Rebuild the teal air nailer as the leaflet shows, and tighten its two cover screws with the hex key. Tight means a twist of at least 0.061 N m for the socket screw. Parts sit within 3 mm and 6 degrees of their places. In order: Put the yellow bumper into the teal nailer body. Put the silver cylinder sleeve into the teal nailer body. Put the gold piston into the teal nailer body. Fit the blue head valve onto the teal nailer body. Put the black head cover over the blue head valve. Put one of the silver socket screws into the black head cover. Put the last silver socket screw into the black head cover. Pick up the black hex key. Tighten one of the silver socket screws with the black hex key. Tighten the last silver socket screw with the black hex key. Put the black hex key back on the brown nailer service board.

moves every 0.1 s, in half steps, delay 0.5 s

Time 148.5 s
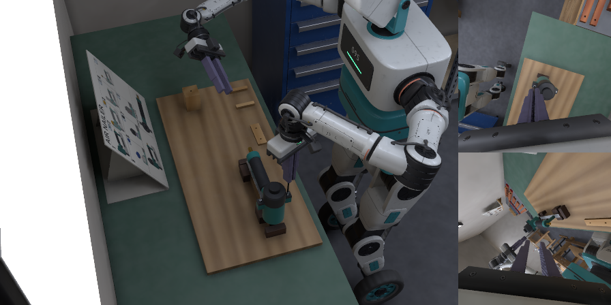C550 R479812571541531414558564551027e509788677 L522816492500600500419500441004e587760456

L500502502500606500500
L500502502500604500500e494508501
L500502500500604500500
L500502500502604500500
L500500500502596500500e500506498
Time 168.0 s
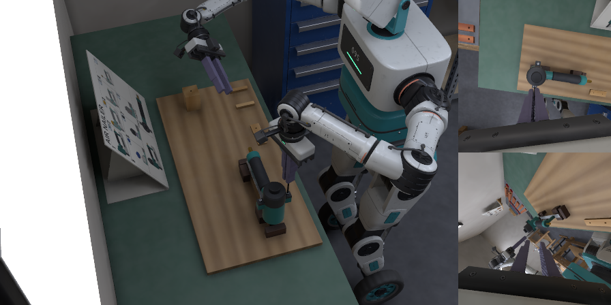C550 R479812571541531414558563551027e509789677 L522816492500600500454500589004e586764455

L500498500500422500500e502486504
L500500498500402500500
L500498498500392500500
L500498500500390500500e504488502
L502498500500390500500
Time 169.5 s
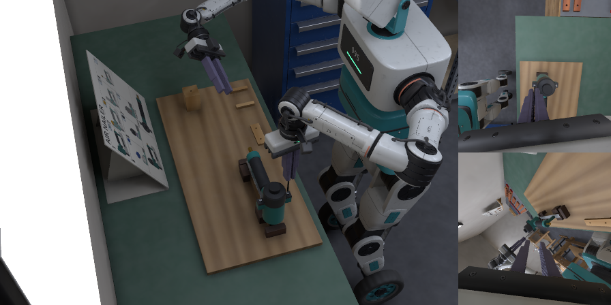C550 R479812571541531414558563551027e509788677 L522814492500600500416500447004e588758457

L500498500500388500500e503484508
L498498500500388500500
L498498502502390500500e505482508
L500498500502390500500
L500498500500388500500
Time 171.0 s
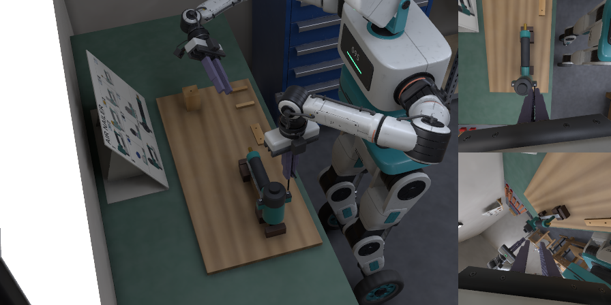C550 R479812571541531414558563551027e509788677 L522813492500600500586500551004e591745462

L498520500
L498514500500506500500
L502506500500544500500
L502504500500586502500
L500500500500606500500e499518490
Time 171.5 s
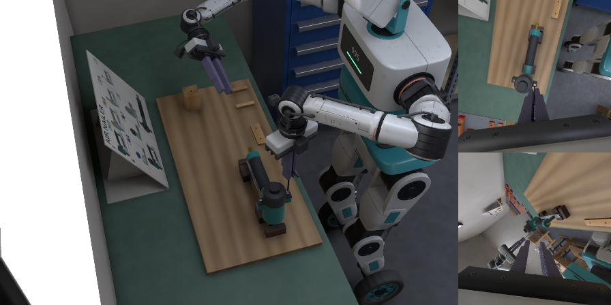C550 R479812571541531414558563551027e509788677 L522813492500600500579500561004e591744463

L500502500500610500500
L500502500500610500500e497516492
L500502500500610500500
L500502498500610500500
L500502498500610500500e497514494
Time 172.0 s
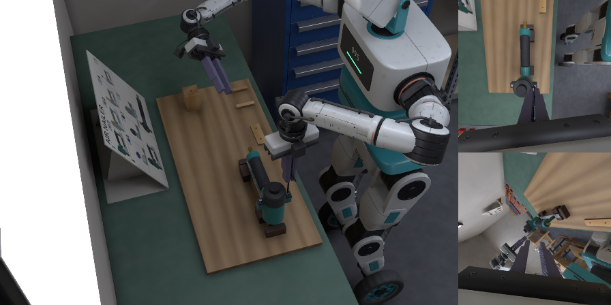C550 R479812571541531414558563551027e509788677 L522816492499600499594501535004e591747461

L500502498500610500500
L500502500500610500500
L500502500500610500500e495514494
L500502500500610500500
L500502500500610500500
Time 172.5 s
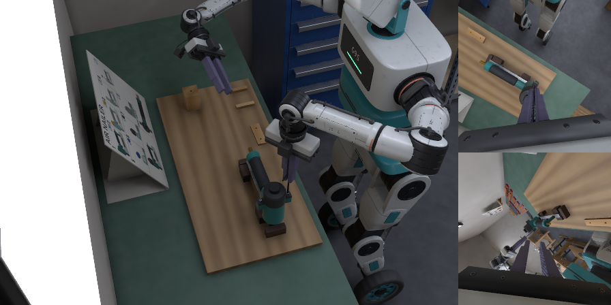C550 R479812571541531414558564551027e509788677 L522817492499600500577500437004e590752458

L500502498500610500500e498512496
L500502498502610500500
L500502500500610500500e496508498
L500502500500610500500
L500502500500610500500
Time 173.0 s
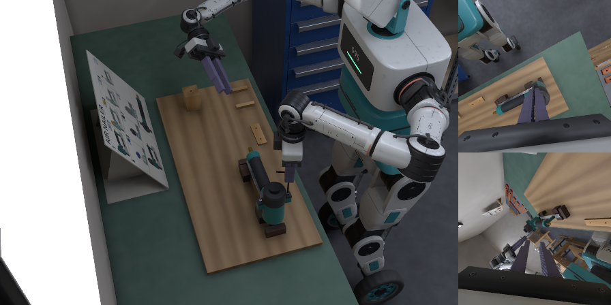C550 R479812571541531414558564551027e509788677 L522817492500600500485500401004e589756457

L498502500500610500500e496510498
L498502500500610500500
L500502500500610500500
L500502500500610500500e498508498
L500502500500610500500
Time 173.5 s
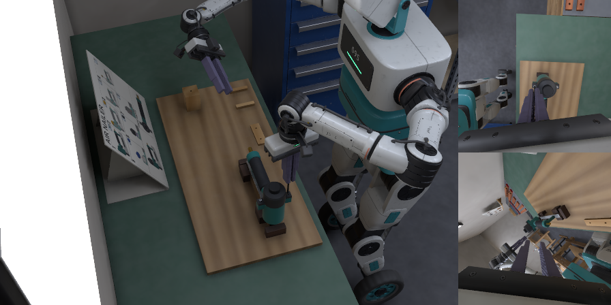C550 R479812571541531414558563551027e509788677 L522817491500600500407500463004e588759456

L498502500500610500500
L498502500500610500500e496508498
L500500500500600500500
L500496500500550500500
L500490500500492500500
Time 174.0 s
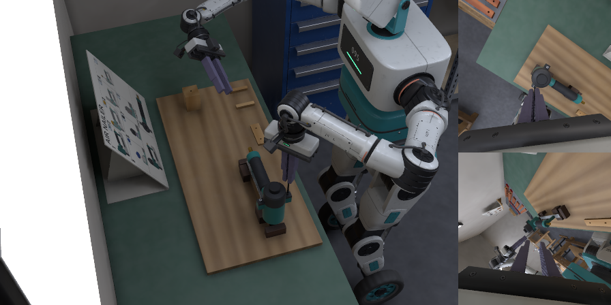C550 R479812571541531414558563551027e509789677 L522817492500600500421500561004e586762456

L500488500500460500500
L500490500500444500500e500486504
L500498500500422500500e502486504
L500498498500402500500
L502498500500392500500
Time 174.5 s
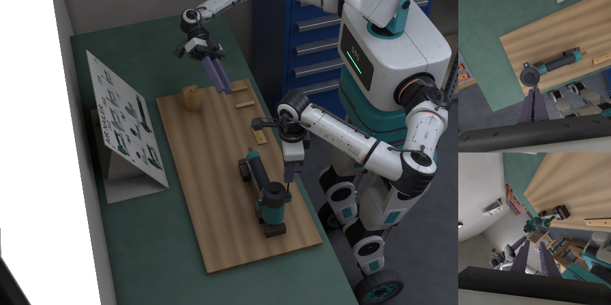C550 R479812571541531414558563551027e509788677 L522817492500600500494500600004e586764455

L502498500500390500500e504486504
L502498500500390500500
L500498500500388500500
L500498500500388498500e502486504
L500498500500390498500
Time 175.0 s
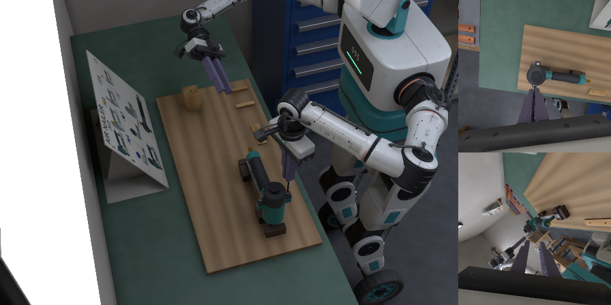C550 R479812571541531414558563551027e509789677 L522815492500600500437500578004e586762456

L500498502500390500500
L502500502500390500500e508488503
L502498500500390500500
L500498500500388500500e507482505
L500498502500388500500
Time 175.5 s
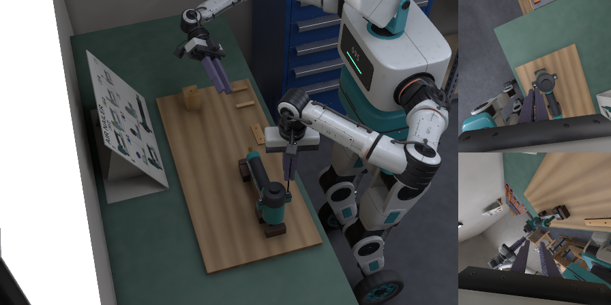C550 R479812571541531414558563551027e509788677 L522814491501600500401501484004e587759456

L500498502500390500500
L500500500500390500500e505486506
L498498500500388500500
L498498502500388500500
L500498500500390500500e507482507
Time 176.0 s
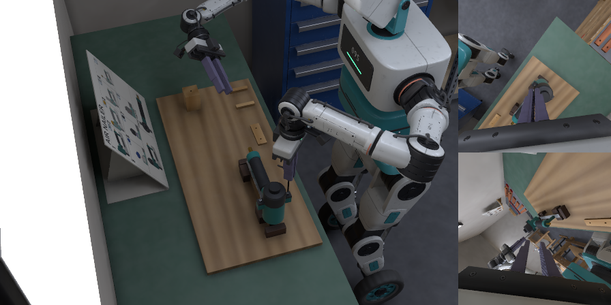C550 R479812571541531414558563551027e509789677 L522814492500600500464501407004e589755458

L500498500500390500500
L500498500500390502500
L498498500500388502500e505480510
L498498500500388500500
L500498500500390500500
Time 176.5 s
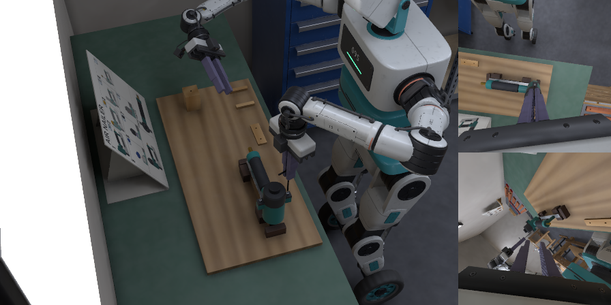C550 R479812571541531414558563551027e509789677 L522813492500600500563500423004e589751459

L500498500500398500500e505480512
L500498500500436500500
L500498500500476500500
L500502500
hold
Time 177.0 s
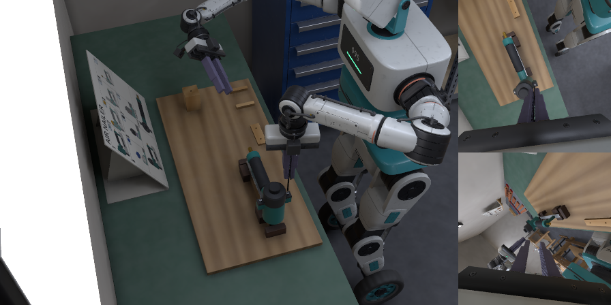C550 R479812571541531414558564551027e509788677 L522813492500600500599500516004e591746462

L500500500
hold
hold
hold
hold
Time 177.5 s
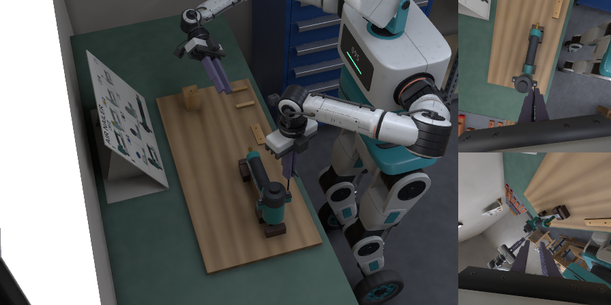C550 R479812571541531414558563551027e509789677 L522813492500600500579500561004e591743463

L500510500500494500500
L500520500500488500500
L502520500
L500512500500504502500
L500506500500544502500
L500502502500586500500e492528485
L500500500500606498500
L502500500502610500500
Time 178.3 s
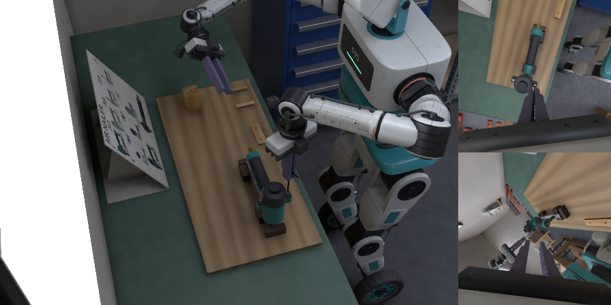C550 R479812571541531414558563551027e509789677 L522815492500600500576500565004e591744463

L502502500502610500500
L502502500500610500500e497516492
L500502500500610500500
L500502500500610500500
L500502500500610500500e496512496
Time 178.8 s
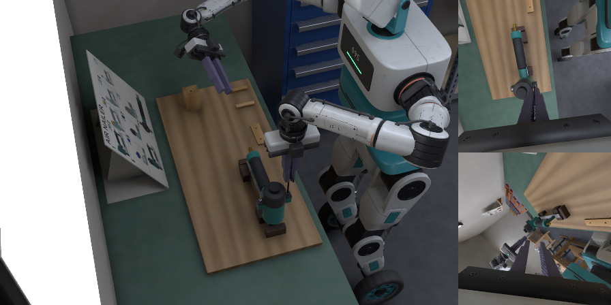C550 R479812571541531414558563551027e509788677 L522817492500600500598500517004e590749460

L500502500500612500500
L500502500500612500500e498504500
L500502500500610500500
L500502500500610500500
L500502500500610500500e496510496
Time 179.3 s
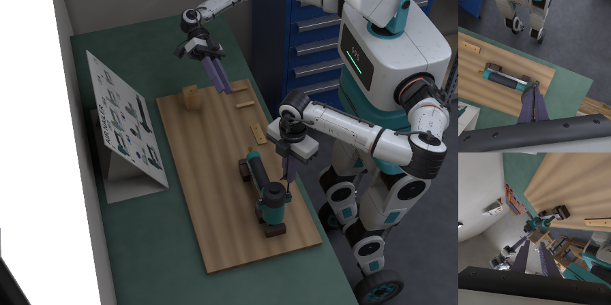C550 R479812571541531414558563551027e509788677 L522817492500600500565500424004e589754457

L500502500500610500500
L500502500500612500500
L500502500500612500500e496510498
L500502500500610500500
L498500500500610500500
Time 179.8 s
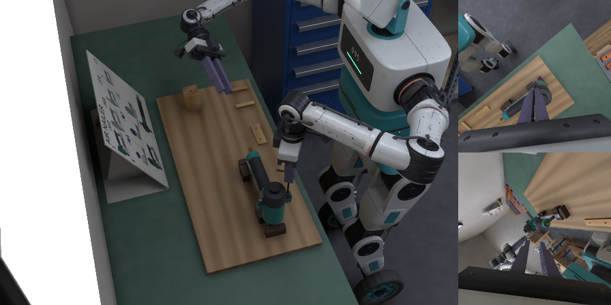C550 R479812571541531414558563551027e509789677 L522817492500600500467500406004e588757457

L498500500500610498500e494508499
L500502500502610498500
L500502500500612500500e498508498
L500502500500612500500
L498500500500610500500
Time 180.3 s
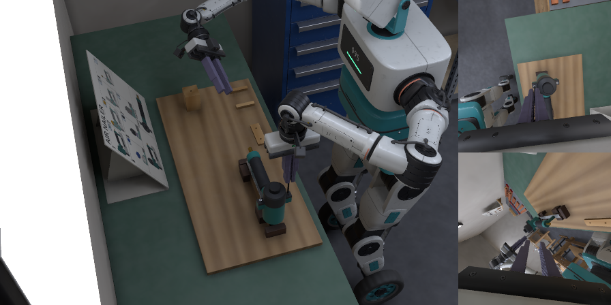C550 R479812571541531414558563551027e509789677 L522817492500600500402500482004e587760456

L500502500502610500500e498508498
L500500500502600500500
L500494500500550500500
L500488500500492500500
L500486500500460500500
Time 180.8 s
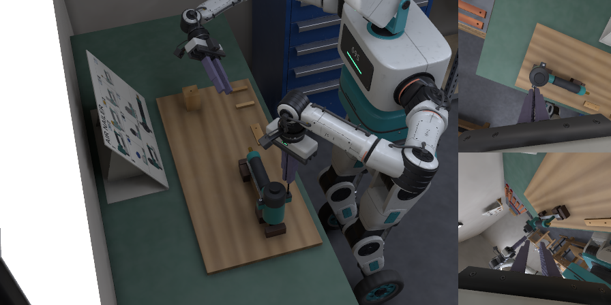C550 R479812571541531414558563551027e509789677 L522817492500600499435501576004e586763456

L500492500500444500500
L500498500500422500500e502486504
L500498500500402500500
L502496500498392500500
L502498500500390500500e502488504
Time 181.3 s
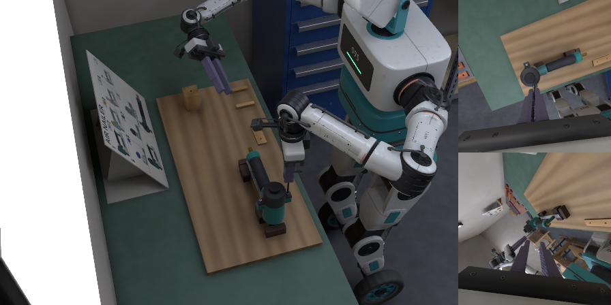C550 R479812571541531414558563551027e509788677 L522816492500600500488500599004e586764455

L500498500500390500500
L500498500500388500500
L500498500500388500500e504486504
L502498500500390500500
L502496500500390500500e506484503
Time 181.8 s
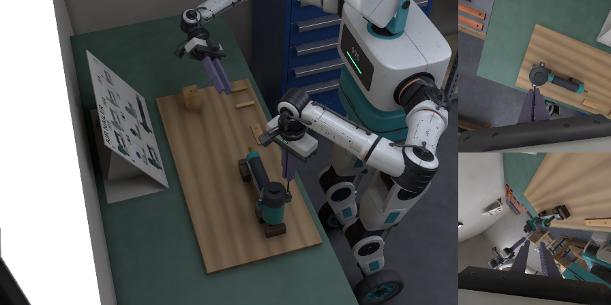C550 R479812571541531414558563551027e509788677 L522814492500600500422500562004e586761456

L502498502500390500500
L500496502500390500500
L500498500502388500500e505486506
L500498500502388500500
L500496502500396500500
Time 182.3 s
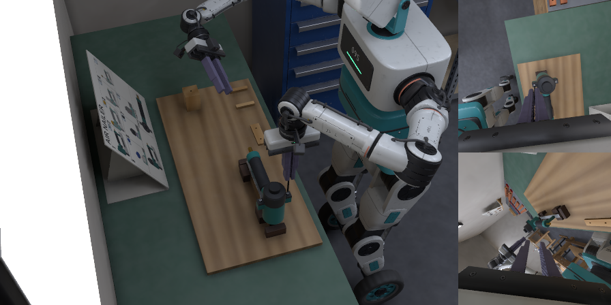C550 R479812571541531414558563551027e509788677 L522814492500600500407500463004e588758457

L500498502500436500500
L500500500500478500500e502492504
hold
hold
L500510500500498500500
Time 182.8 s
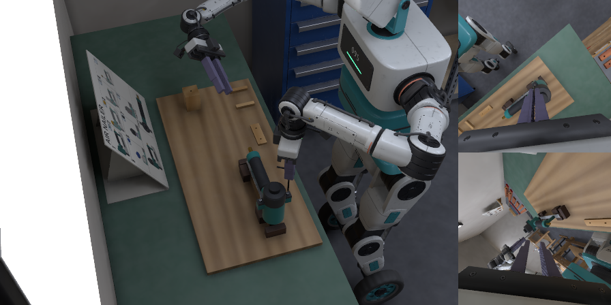C550 R479812571541531414558563551027e509789677 L522813492500600501485501401004e589754458

L500520500500494500500
L500520500
L500512500500506500500
L500506498500546500500
L500504498500584500500e496510496
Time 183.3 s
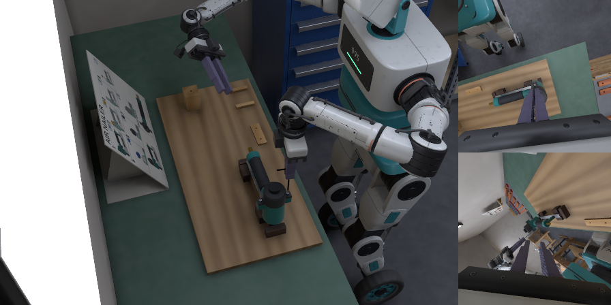C550 R479812571541531414558563551027e509789677 L522813492500600500514500401004e589753458

L500502498500590500500
L500502500500582500500
L500502500500576500500
L500500500500576500500e498506498
L500500500500576500500
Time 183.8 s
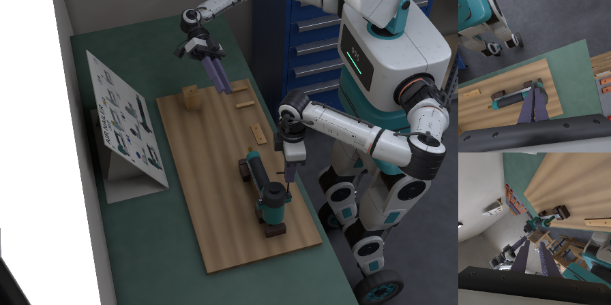C550 R479812571541531414558563551027e509789677 L522817492500600500502500400004e589755457

L500500500500572500500
L500500500500566500500
L500500500500560500500e498502500
L498500500500556500500
L498500500500556500500
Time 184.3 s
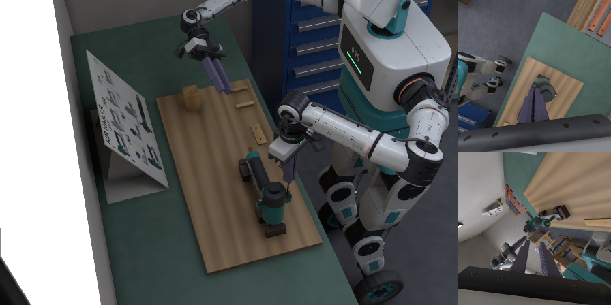C550 R479812571541531414558563551027e509788677 L522817492500600500431500428004e588758457

L500500500500556500500
L500500500500556500500
L498500500500556500500e500500500
L498500500500552502500
L500500500500534502500
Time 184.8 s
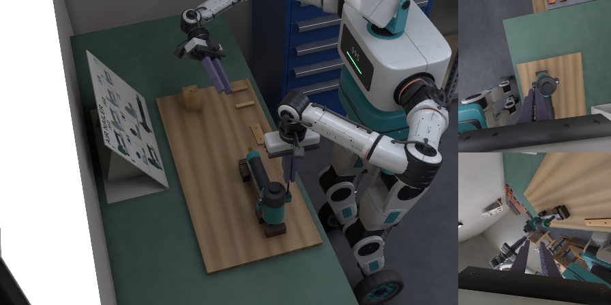C550 R479812571541531414558563551027e509789677 L522817492500600500402500480004e588759456

hold
L500500500500504502504
hold
hold
hold
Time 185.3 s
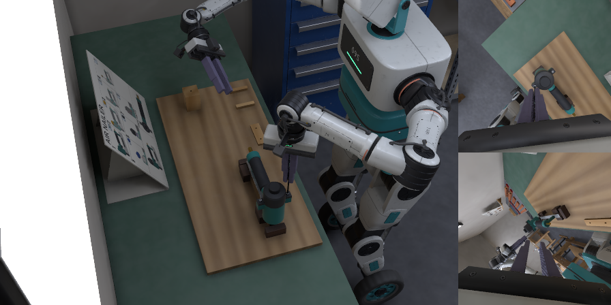C550 R479812571541531414558563551027e509789677 L522817492501600500405501530004e587760456

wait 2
L498500500500480500500
L500500500500458500500
L500494500500462500500
L500484500500476500500
L500470500496492502500
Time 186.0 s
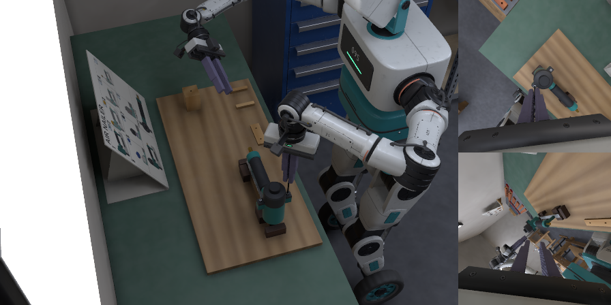C550 R479812571541531414558563551027e509789677 L522817492500600500406500535004e587761456

L498456498492506505500e499474510
L494430503487516507500e498462516
L491408509483522510500e490454525
L484402524481526512500e487450531
L478408540481528514500
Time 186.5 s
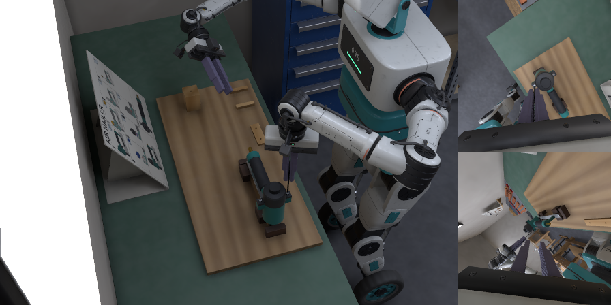C550 R479812571541531414558563551027e509789677 L522814491500600500401500510004e587760456

L470432561481528516500
L462460580484528518500
L455492591486528518500e462470544
L453518595486528520500e462478542
L455536595488528521500e460488538
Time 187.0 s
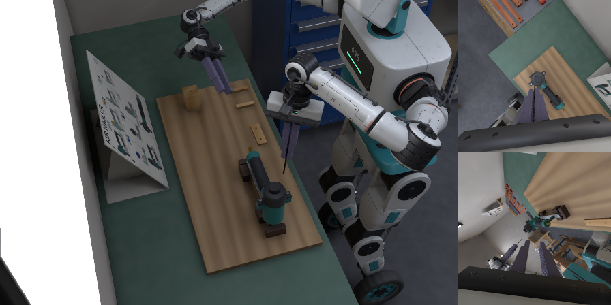C550 R479812571541531414558563551027e509789677 L519793495489599487404494529004e586750461

L457544593490528521500e459498536
L457552589492528521500e457502536
L457556589492528523500
L457556589494530523500
L459556589494530523500
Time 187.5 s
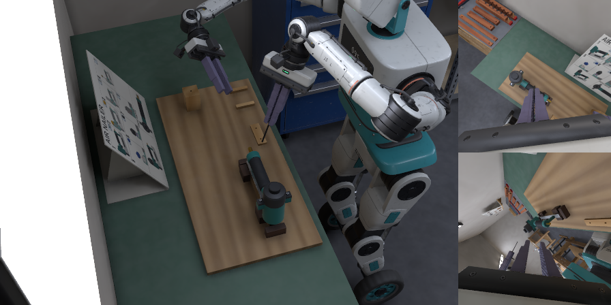C550 R479812571541531414558563551027e509788677 L508788518468592477417485554004e576740474

L459554589496528524500
L460550584498526522500e460516544
L469536567500522518500
L476520545501514512500
L488508521501508506500
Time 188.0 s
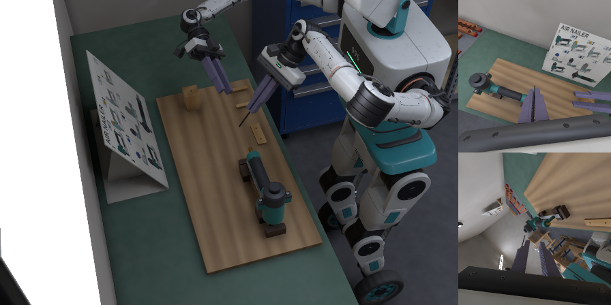C550 R479812571541531414558563551027e509788676 L496802542445581481439476575004e563741485

hold
L500500500
hold
hold
hold
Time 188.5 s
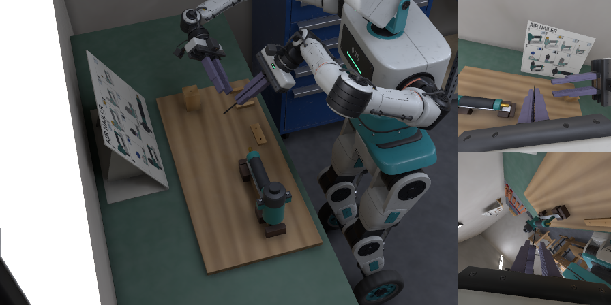C550 R479812571541531414558563551027e509789677 L488812560430571491458470586004e553745495

R505504489
R512506479498500500500
R519510466
R520514460
R517514464
R513510471
R510506481
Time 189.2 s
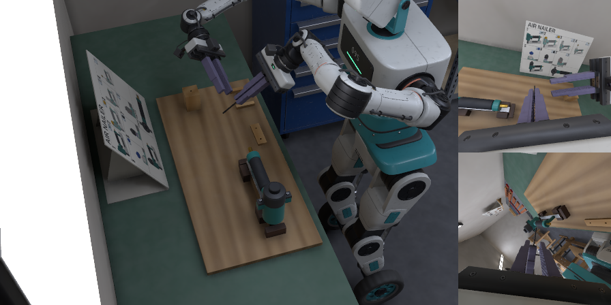C550 R479812570541531414558564551027e509789676 L488812560430571492459470586004e553745496

R507504487
R503502494
hold
hold
R500500500500500500474
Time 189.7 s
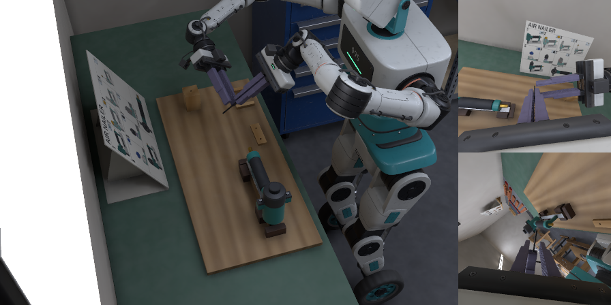C550 R484815561541531414558564551027e508791673 L488812560430571492459469586004e553745496

hold
hold
hold
hold
hold
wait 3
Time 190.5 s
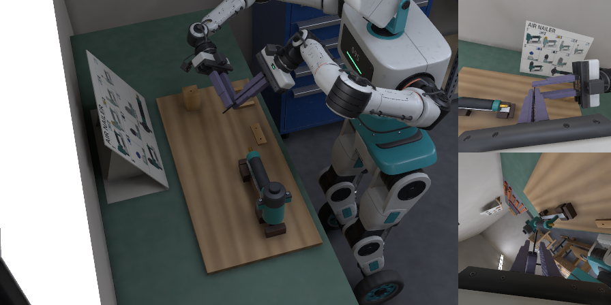C550 R485816559541531414558564550027e507791673 L488812560430571492459469586004e553745496

hold
L500500500500498500522
hold
L500500500500500500500
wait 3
L504494502
L514484503
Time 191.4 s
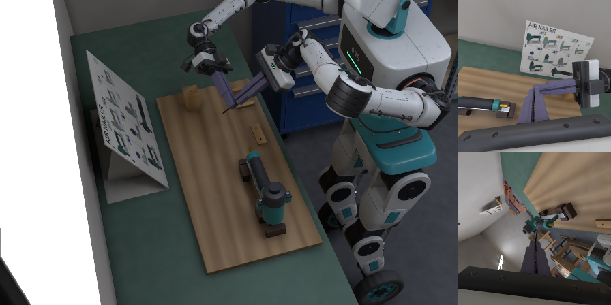C550 R485816559541530414558564551004e507791673 L488812560430571491458469586004e553745496

L526472501
L538464502
R502502504500496502500 L540462498496506500500
R505506514499490508500 L535470486490512501500
R509514527500480516500 L527484465484518502535
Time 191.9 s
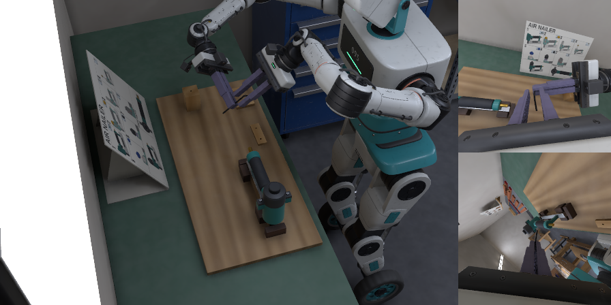C550 R485816559541531414558564550004e507791673 L489811561430571491459469586026e553745496

R512522541501468526500 L519496446480522500500
R517526549501460532500e492488483 L515502432480524500500e547508431
R517530553501458534500e492486483 L517504426480524502500e557512426
R518532555501458534500e492486485 L521502428478524502500
R514532555499456534500 L523496433478524500500
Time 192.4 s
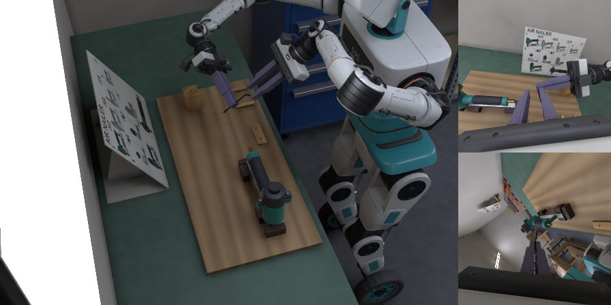C550 R486817561544532416552567553004e507791672 L498802559429570492465473590026e559740493

R512534555501456534500 L523492447482520500500
R513536553501456534500 L519492466488514501500
R512538555501458534500 L512494481492508501500
R510538555501458534500
R507538554501458534500
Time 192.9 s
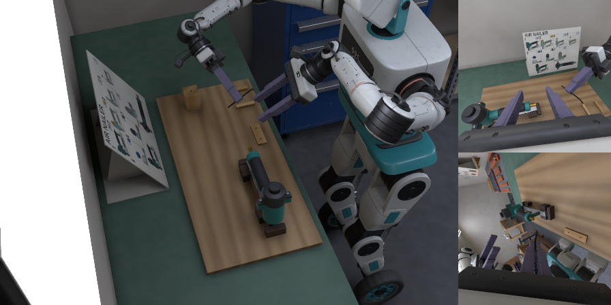C550 R490825575560548436508576565004e506789669 L503802540426567496487492599061e572742474

R507538552499456534500
R507538552499456534500
R505538552501458534500
R505538550501458534500
R503540548501458534500
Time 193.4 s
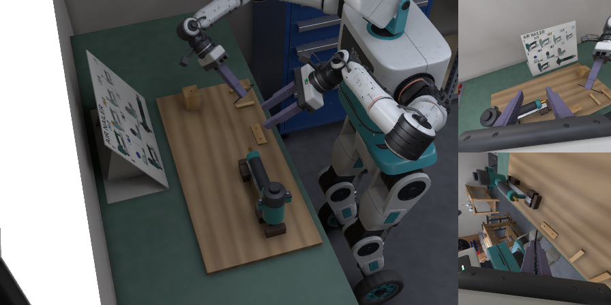C550 R493835590561569462458570558004e505786668 L507801534425567497497500600061e583746465

R503540546501458534500
R503540546499458532500
R500540544499458534500
R500542542501458534500e524494538
R498542538501458532500
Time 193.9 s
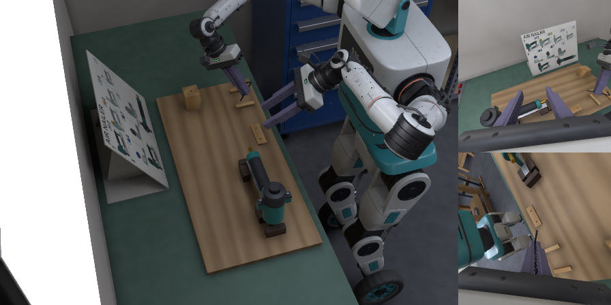C550 R495846604547587484419549532004e508785674 L507801534425567497496500600061e582746465

R497542534501458532500
R499538526501466528500
R497528514500476520500
R499518506499486510500
R500508502500494504500
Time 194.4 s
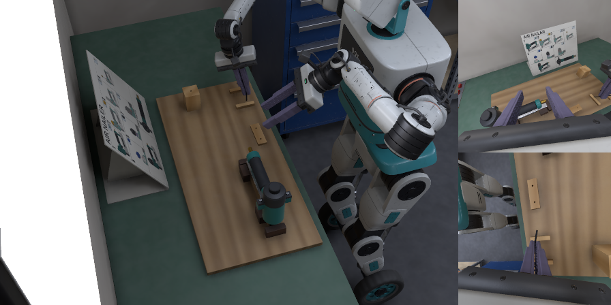C550 R495857616519598498402519495004e513784684 L507801534425567497496500600061e582746465

R500502500
hold
hold
R500508502
R500514502498500500500
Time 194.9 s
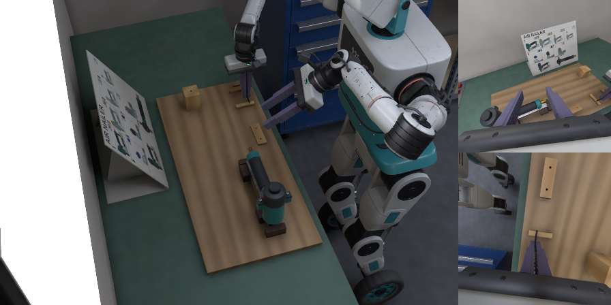C550 R494865621500600501404500471004e518786690 L507801534426567497496500600061e582746465

R500514502
R500510500
R500506500
R500502500500500500517
R500502500
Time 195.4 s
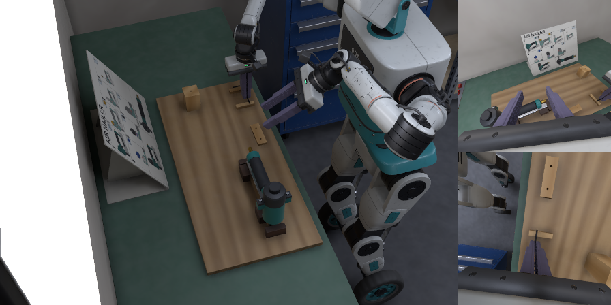C550 R494866621500600501404500471004e518786690 L507801534425567497496500600061e582746465

hold
hold
hold
hold
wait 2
R500486500
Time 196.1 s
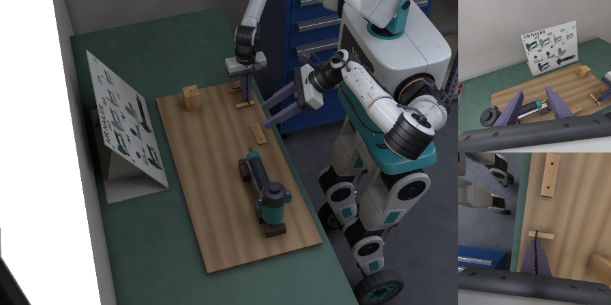C550 R494868621500600500404500471004e519787691 L507801534425567497496500600061e582746465

R500472500
R500464498494504499500
R500464498488506497540
R500466502483508496500
R501470508481510496500
R499464514478512496500
